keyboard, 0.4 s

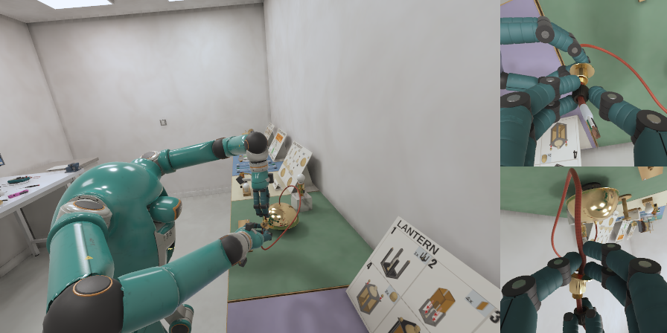R -3 442 663, 36 36 86, -90 -12 43, 1, tips 0 -11 147, 12 7 148, -12 7 147. L 14 378 676, 4 100 -7, 30 6 95, 7, tips 0 13 145, 12 -11 146, -12 -12 147. Base. Camera 643, -3 30 95, 100 10 0

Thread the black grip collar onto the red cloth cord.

R> x1 L> a2 f8 s1 l6 z2 thumb 0 7 2 index 0 -5 1 middle 0 -7 2
